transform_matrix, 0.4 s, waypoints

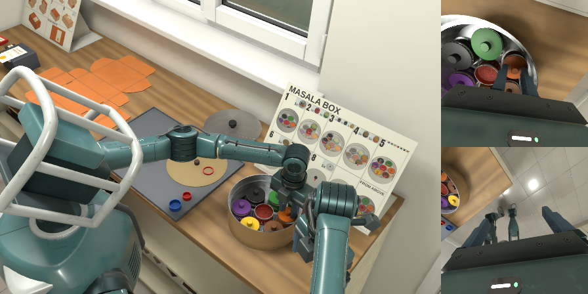R 442 -238 289, 0 0 -100, 0 -100 0, 110. L 590 50 65, 1 0 -100, 37 -93 0, 28. Base. Camera 86 -553 1035, 31 65 -69, 90 -43 0
right matrix: 1.000 -0.001 -0.001 0.442 -0.001 -1.000 0.001 -0.238 -0.001 -0.001 -1.000 0.289; gripper: 0.110
left matrix: 0.929 0.369 0.007 0.590 0.369 -0.930 -0.001 0.050 0.007 0.003 -1.000 0.065; gripper: 0.028
base: 0.000 0.000 0.000

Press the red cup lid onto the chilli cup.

right matrix: 1.000 -0.001 0.000 0.442 -0.001 -1.000 0.001 -0.238 0.000 -0.001 -1.000 0.290
left matrix: 0.929 0.370 0.008 0.565 0.370 -0.929 -0.001 0.089 0.007 0.004 -1.000 0.120
